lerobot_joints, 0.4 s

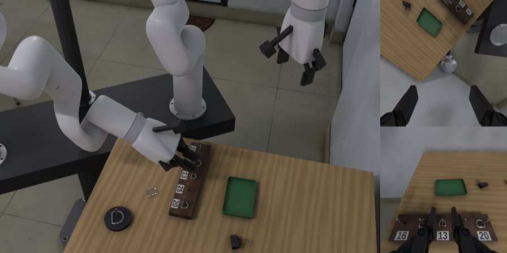R joints 44 30 20 129 15 -39 -18, 391 211 92, 48 72 -50, 83 -56 0, 27. L joints -51 -23 19 113 10 88 -118, 391 485 322, 4 -3 -100, -99 -11 -4, 89. Camera 1092 -41 1009, -64 24 -73, 34 94 0
{"right_j1.pos": 44.3, "right_j2.pos": 29.8, "right_j3.pos": 20.1, "right_j4.pos": 129.3, "right_j5.pos": 15.5, "right_j6.pos": -39.3, "right_j7.pos": -17.6, "right_grip.pos": 31, "left_j1.pos": -51.4, "left_j2.pos": -23.4, "left_j3.pos": 18.6, "left_j4.pos": 113.1, "left_j5.pos": 10.2, "left_j6.pos": 88.3, "left_j7.pos": -118.1, "left_grip.pos": 100}

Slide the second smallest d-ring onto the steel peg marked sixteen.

{"right_j1.pos": 28.2, "right_j2.pos": 26.4, "right_j3.pos": 23.8, "right_j4.pos": 129.4, "right_j5.pos": -0.5, "right_j6.pos": -30.0, "right_j7.pos": -11.9, "right_grip.pos": 31, "left_j1.pos": -51.4, "left_j2.pos": -23.4, "left_j3.pos": 18.5, "left_j4.pos": 113.2, "left_j5.pos": 10.2, "left_j6.pos": 88.3, "left_j7.pos": -118.1, "left_grip.pos": 100}
